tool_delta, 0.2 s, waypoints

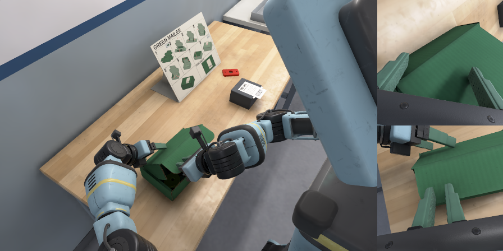R -19 632 402, -51 74 44, 66 1 75, 16. L -133 730 510, 46 70 55, 79 -60 10, 90. Base. Camera 834, 0 75 66, 100 0 0

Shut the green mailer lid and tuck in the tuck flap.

R492500517500500500500 L498500500500499501500 B500500500
